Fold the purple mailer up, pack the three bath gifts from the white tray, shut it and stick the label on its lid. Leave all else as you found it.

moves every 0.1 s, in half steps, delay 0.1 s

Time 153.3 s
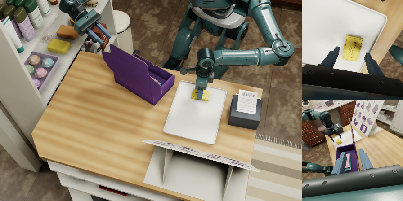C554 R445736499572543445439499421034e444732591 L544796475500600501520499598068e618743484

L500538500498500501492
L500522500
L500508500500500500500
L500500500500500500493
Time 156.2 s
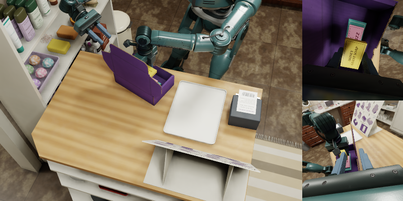C554 R445736499572543445439499421034e444732591 L484781495500600500561500579049e558736494

L493532504500500500490
L488562507
L492568507
L497550502501500502510
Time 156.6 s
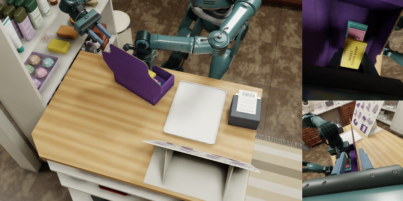C554 R445737499572542445439499421034e444732591 L482791496501600500561500579049e556740496

L498526501
L500508500500498500510
hold
L502494499500500500500
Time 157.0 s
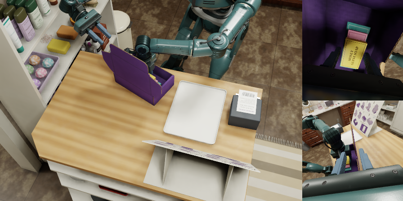C554 R445736500572542445439499421034e444732591 L482795496500600500560500580062e557742496

L507470501
L512442500500500500503
L514428501
L519428497501500502491
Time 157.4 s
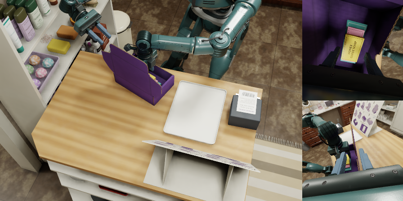C554 R445736500572542445439499421034e444732591 L484784496500600500560500580065e558737494

L538434481507500508500
L560440464512500514487
L572442456514500517500
L571442454514500517494
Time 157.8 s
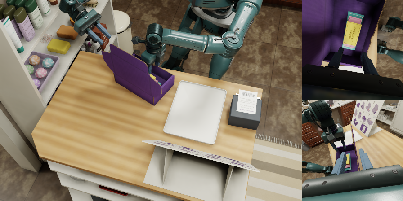C554 R445736499572542445439499421034e444732591 L495771490491599507561500580048e573734486

L570440452514500517500
L567440452514502517500
L559440446514502517500
L552440441513500516497
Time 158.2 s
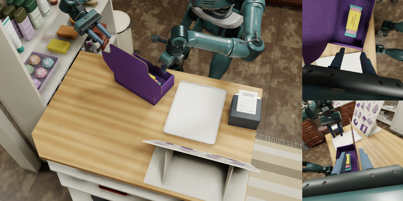C554 R445736499572542445439499421034e444732591 L509758479477596517561500579042e590732482

L536446437512498514500
L516456434508500510500
L486476434
L461492437496500497496
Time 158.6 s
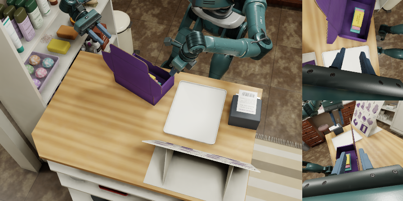C554 R445736499572543445439499421034e444732591 L513748465470593523561500579039e591728482

L446502441493500492500
L442506445491500491500
L459506463492500493500
L482504485
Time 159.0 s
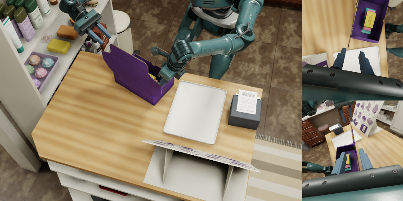C554 R445737500572542445439499421034e444732591 L503749455475595520561500579035e572721487

L495502496497498499500
hold
L498500501498500501497
R509506491 L495520503500500500500
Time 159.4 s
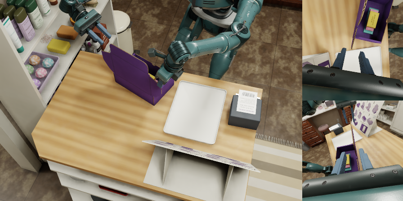C554 R445736500572542445439499421034e444732591 L502749454475595518561501579032e572721488

R522514478502500499497 L486546508503498498500
R529520470503500498500 L481564511
R529522470503500496496 L479566512503498498483
R530520472 L487546510
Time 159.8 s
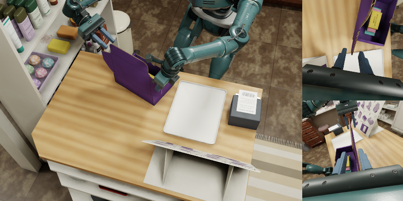C554 R450740494572542446439501420030e446734588 L499761456476595520560498580024e571727487

R530520472502500499492 L494520506502498499476
R521514479 L500502500
R509506491500500500493
hold
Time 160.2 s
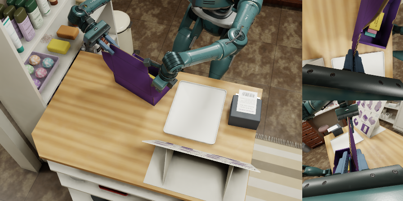C554 R455743490573542446440502420015e448735585 L498763457476595521559497581003e570729487

R500500500500500500494
hold
R500500500500500500497
hold
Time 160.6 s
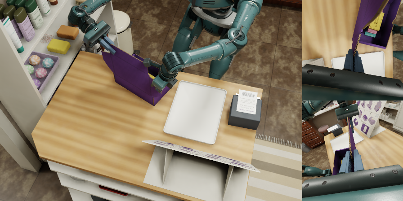C554 R455743490573542446439502420003e448735585 L498763457476595521559497581002e570729487

R500500500500500500497
R502500503484500513500
R506502510460500531500
R508504514447500541500
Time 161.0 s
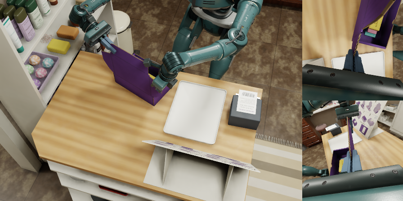C554 R456743491568542440440485422002e445739591 L498763457476595520559498581002e571729487

R508506514444500543500
R509508511442498544500
R506510510442498544500
R506512510442498544500
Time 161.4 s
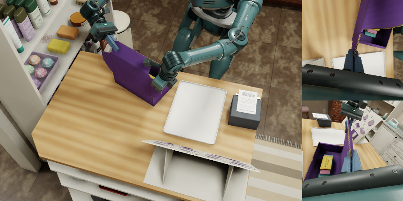C554 R457744493556533424453437438002e440750605 L498763457476595520559498581002e571729487

R505514509442500544500
R504516507442500544500
R503516505442498544500
R502518503442498544500
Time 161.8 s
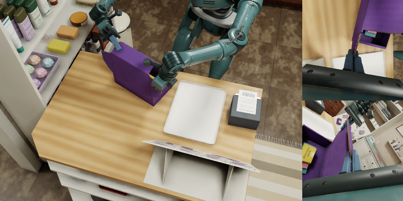C554 R459747495548514413479406473002e442763613 L498763457476595520559498581002e571729487

R502518503444500543514
R501512502464500529500
R499506503490500508524e504508503
R497498504513500490500
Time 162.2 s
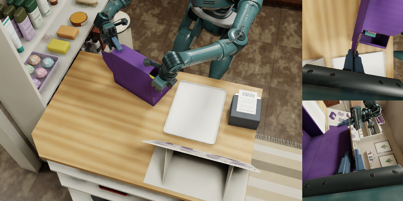C554 R459749495546501411499400498022e447772614 L498763457476595520559498581002e571729487

R495494507527500478507
R489486513542498468500
R481480520555498458500
R472470527562500454500
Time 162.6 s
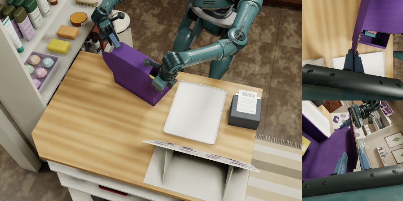C554 R457746498549516414477407470029e441761615 L498763457476595520559498581002e571729487

R464468534563502453500
R459476529563506465500
R460488522560512480503
R462502514559516495500
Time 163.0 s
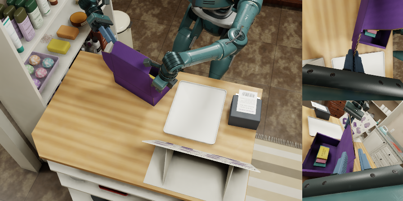C554 R448742504551541425454439435030e437745614 L498763457476595520559498581002e571729487

R464512509558516506500
R464514506559516511500
R464514506557518512500
R464516509557518512500
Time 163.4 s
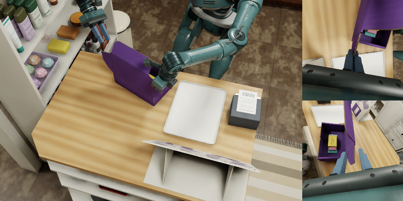C554 R440744506540573444448468421032e438731604 L498763457476595520559498581002e571729487

R465514510557518512503
R469510510551516510500
R474508507544514510500
R477510508539512508500
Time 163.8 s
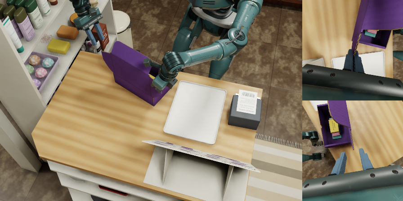C554 R433747508529592472439495421035e447719589 L498763457476595520559498581002e571729487

R493522499526508506500
R512540489511502503496
R519552485
R521552484500500500495
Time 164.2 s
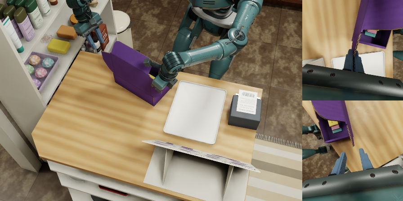C554 R434754507525595483437503423031e452719582 L498763457476595520559497581002e571729487

R523552483
R524550482500500500492
R516534487
R506514494500500500493
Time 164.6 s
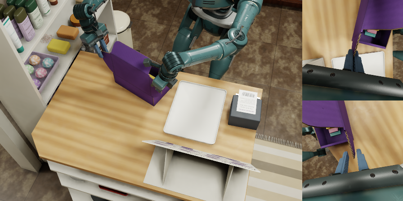C554 R439764504525595483437503423022e451725582 L498763457476595520559497581002e571729487

hold
R500498500498500501494
hold
R501500502499500498497
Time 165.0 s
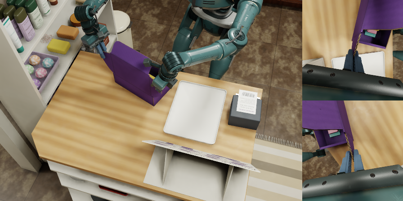C554 R439764503525595482437502423008e451725583 L498763457476595520559497581002e571729487

hold
R500500500500498500497
hold
hold
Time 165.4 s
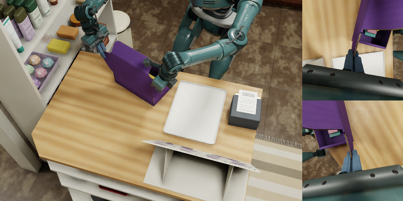C554 R439764503526595482437502422002e451725582 L498763457476595520559498581002e571729487

R509500509501532502500 L504498511499468498500
R518500515503566501500 L510498522499436498500
R528500517501580502500 L511498533499420498500
R531500515503584501500 L507498533501416497500
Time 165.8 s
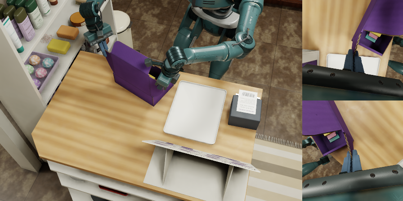C554 R442764506516595474412502452002e443727593 L500763460471595509524499597002e581732484

R533500509503584501500 L501500534501416497500
R532500505503584501500 L496500534501414497500
R533500498503584501500 L491500533501414497500
R533500493502586499500 L485498531501414497500
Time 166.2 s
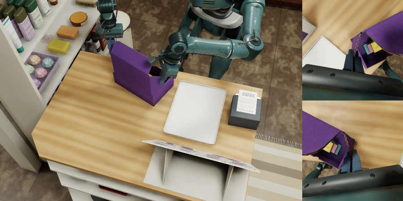C554 R449764507497596471401501513002e442725597 L499763467472596489461499592002e585732483

R529500491500584500500 L482500529501418497500
R528502489499580503500e524478464 L480502525498420501500
R527508499487560510500 L491508525490440510500
R523518512473534517500 L506516527477466520500
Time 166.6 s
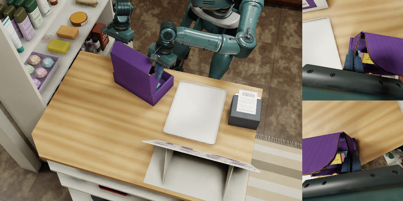C554 R455764506478594474423500563002e445721592 L496764473480594472419500558002e579731484

R520526523463512525500 L517524527467486527500
R517530527460502531500 L521530525462496530500
R515536526459500534500 L522534522457502530500
R514538524459498534500 L522538522457502530500
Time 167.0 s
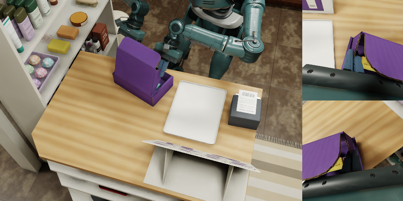C554 R459770511458575449425502566002e440725601 L500769479462575446417498555002e590737482

R512536521464498529500 L517536518463502528500
R509534516466500526500 L512532514466502526500e520530503
R507528512471500523516 L509528511472502520500e508494498
R502516508484500513500 L506516506484500513500e498474497
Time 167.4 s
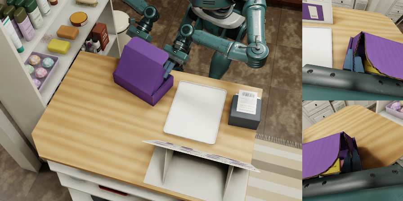C554 R462777514446550432423504564003e438734603 L502776482449550430418497558002e595742482

R501506502 L502506503496500505500
hold
R505500504500500500500
R520494528
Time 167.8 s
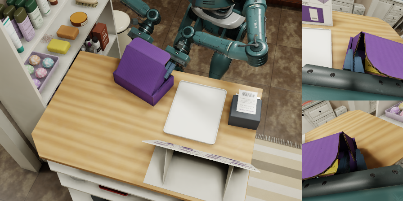C554 R462778515445547431423504563018e439735603 L503777482448547429418497558002e594740482

R539490549e497494504
R539488554e499494503
R524490548e498494508
R491490546503498501500
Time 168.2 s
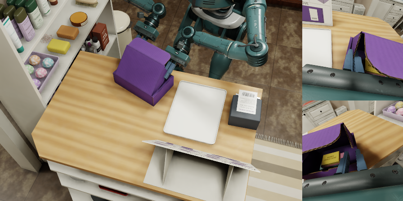C554 R469775526445547431423504563018e438734605 L503777482448547429418497558002e594740482

R464490543507490505503
R465480524519472510500
R483468503531456515500
R493460492537446518500
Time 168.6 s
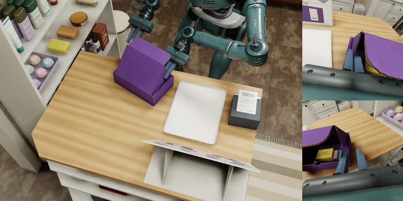C554 R464771531455553428412491547021e434727621 L503777482448547429418497557002e594740482

R495460491538442520500e502434558
R496460493537442518500
R495458496537442518503
R495458496538442520500
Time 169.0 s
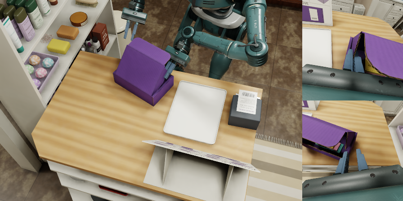C554 R463762530478569431404470501023e436714631 L503777482448547429418497558002e594740482

R495460496538442520504
R501466493539444517500
R505470488542448513506
R516480480543456508500
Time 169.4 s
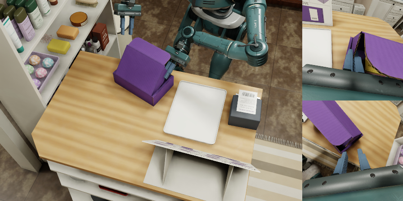C554 R462755528494585448418466454033e438706627 L503777482448547429418497557002e594740482

R526490469545462503510
R539500458547470499500
R547506449550478495511
R551508447550482495500
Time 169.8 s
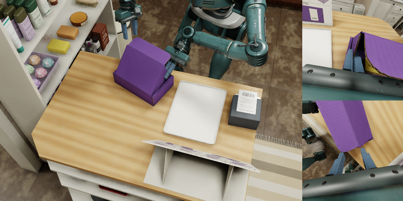C554 R469754519503598480431488428052e446701602 L503777482448547429418497557002e594740482

R551510447547482494504
R549516452537486496500
R544524460523492496500
R528530473511496499500
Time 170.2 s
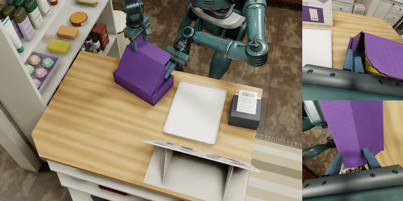C554 R480757509508599509440512421056e461705578 L503777482448547429418497558002e594740482

R515532485
R505522493
hold
hold
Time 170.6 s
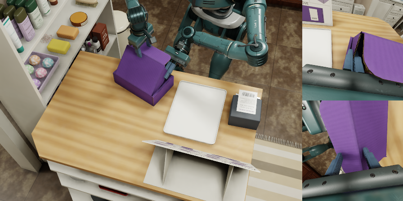C554 R482761507508599510440513421056e463707575 L503777482448547429418497558002e594740482

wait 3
L500498500
hold
hold
L500498500500500500516
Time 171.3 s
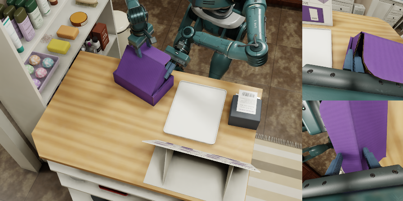C554 R482761507508599510440513421056e463707575 L503777482448547429418497558002e594740482

hold
hold
hold
L510498515
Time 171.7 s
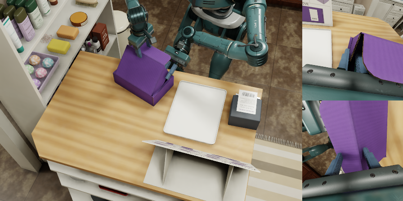C554 R482761507508599510440513421056e463707575 L503777483448547429418497558018e594740482

L531492540
L542490552e504498500
L541490548e500494500
L543492520502500499503e526488497
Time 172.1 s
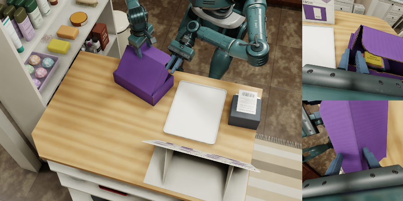C554 R482761507508599510440513421056e463707575 L510775492448547429418496558018e595739482

L550494479503502498500
L544492444510506497500
L521486422517512493500
L500482413522518490504
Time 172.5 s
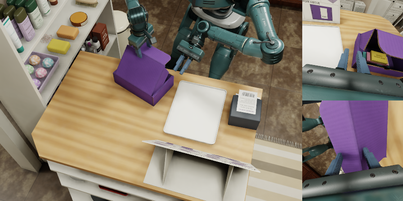C554 R482761507508599510440513421056e463707575 L518773482446553435421495561021e613735482

L489482410525518488500
L480486415529516486507
Re500500500 L469494419531512483500e479468496
R501508502496502505500 L456504424534508479508e441468489
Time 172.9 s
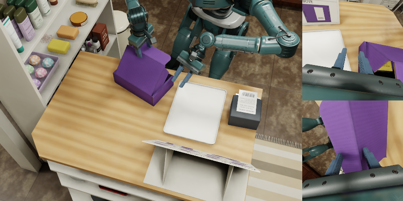C554 R482761507508599510440513421056e463707575 L514770464446571454428489568032e618728483

R505518509484502513500e482480526 L443512431537504475500e410480486
R507526512476500518500 L438518445535500476511e387492490
R508528514474500519500 L434522463532500475500
R509530511474500519500 L430526486525500479515
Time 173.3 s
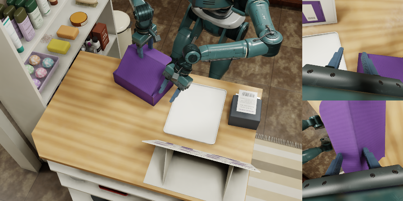C554 R484766509496600495439494421056e458703582 L501773451460588476426484566051e596726482

R508530510474500519500 L426528507521500484500
R507524508479500516500 L426530527516500487517
R502512503 L424530544511500491500
L424530556506500494518
